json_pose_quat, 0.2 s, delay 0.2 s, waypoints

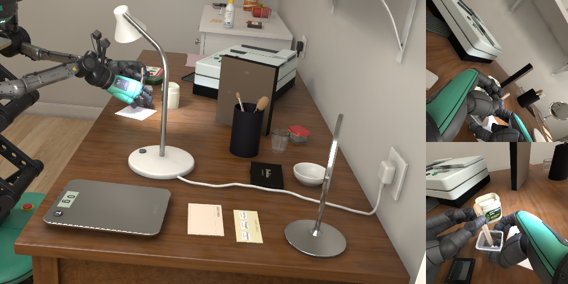R 509 46 19, 21 68 -70, 96 -28 2, 32, tips 15 21 124, 24 67 125, 7 68 125, -10 43 56, -22 42 51. L 507 64 93, 55 -83 -5, -83 -55 1, 0, tips 15 -42 124, 23 -54 125, 7 -53 125, -11 -43 56, -22 -42 51. Base. Camera 737 -1382 529, 1 91 -41, 100 3 9
{"right": {"position": [0.509, 0.046, 0.019], "rotation": [0.224, -0.734, -0.559, -0.313], "gripper": 0.032, "thumb": [0.015, 0.021, 0.124], "index": [0.024, 0.067, 0.125], "middle": [0.007, 0.068, 0.125], "ring": [-0.010, 0.043, 0.056], "little": [-0.022, 0.042, 0.051]}, "left": {"position": [0.507, 0.064, 0.093], "rotation": [0.330, 0.641, -0.340, 0.605], "gripper": 0.000, "thumb": [0.015, -0.042, 0.124], "index": [0.023, -0.054, 0.125], "middle": [0.007, -0.053, 0.125], "ring": [-0.011, -0.043, 0.056], "little": [-0.022, -0.042, 0.051]}, "base": [0.000, 0.000, 0.000]}

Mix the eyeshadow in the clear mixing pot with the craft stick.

{"right": {"position": [0.510, 0.047, 0.019], "gripper": 0.018, "thumb": [0.016, 0.042, 0.119], "index": [0.023, 0.058, 0.123], "middle": [0.006, 0.059, 0.121], "ring": [-0.010, 0.042, 0.056], "little": [-0.021, 0.042, 0.051]}, "left": {"thumb": [0.016, -0.059, 0.117], "index": [0.021, -0.045, 0.122], "middle": [0.005, -0.044, 0.120], "ring": [-0.010, -0.042, 0.056]}}
